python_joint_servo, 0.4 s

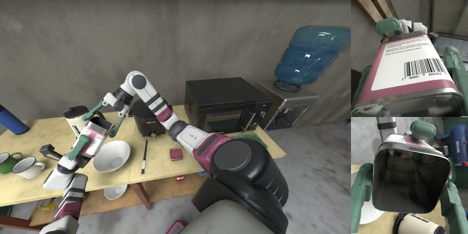R joints 50 25 104 85 -103 -73, 514 -81 350, 7 81 -58, 70 37 60, 90. L joints 49 -6 26 -50 95 -69, 507 -46 336, -12 -78 62, -70 50 51, 88. Torso joints 783. Camera 110 -60 659, 52 -53 -66, -71 -70 0
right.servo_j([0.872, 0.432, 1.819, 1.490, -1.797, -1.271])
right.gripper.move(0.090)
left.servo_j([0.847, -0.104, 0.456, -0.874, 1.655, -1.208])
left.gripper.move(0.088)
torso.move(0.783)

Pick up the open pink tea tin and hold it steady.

right.servo_j([0.875, 0.447, 1.821, 1.505, -1.794, -1.266])
right.gripper.move(0.100)
left.servo_j([0.845, -0.106, 0.464, -0.875, 1.651, -1.203])
left.gripper.move(0.075)
